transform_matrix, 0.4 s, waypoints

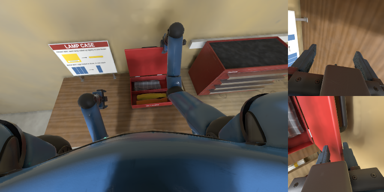R 696 -211 369, 55 1 -84, 84 0 55, 34. L 410 242 220, 47 1 -88, -88 0 -47, 94. Base. Head -6 63. Camera 93 -6 834, 45 -5 -89, -10 -99 0
right matrix: -0.003 0.838 0.545 0.696 1.000 0.000 0.005 -0.211 0.004 0.545 -0.838 0.369; gripper: 0.034
left matrix: 0.006 -0.884 0.467 0.410 -1.000 -0.004 0.005 0.242 -0.003 -0.467 -0.884 0.220; gripper: 0.094
base: 0.000 0.000 0.000
head: -0.102 1.098

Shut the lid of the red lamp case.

right matrix: -0.003 0.835 0.551 0.685 1.000 0.000 0.004 -0.211 0.003 0.551 -0.835 0.369; gripper: 0.031
left matrix: 0.006 -0.885 0.466 0.410 -1.000 -0.004 0.005 0.241 -0.003 -0.466 -0.885 0.220
